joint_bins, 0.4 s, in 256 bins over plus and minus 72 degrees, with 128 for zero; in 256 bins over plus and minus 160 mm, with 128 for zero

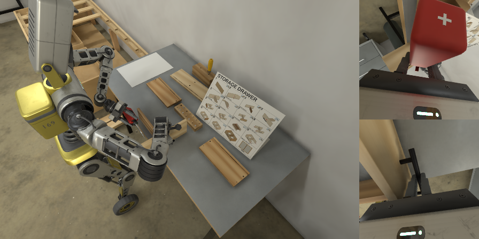R joints 91 69 -121 123 73 -65 58, 327 -286 56, -1 0 -100, -1 -100 0, 11. L joints 70 19 -127 133 -21 -64 -138, 258 -85 110, 46 -76 -46, 72 2 70, 42. Torso joints 448. Base. Camera 91 -765 1001, 34 49 -80, 82 -58 0

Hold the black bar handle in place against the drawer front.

128 128 128 128 128 128 128 0 125 122 129 120 134 127 128 3 128 128 128 128
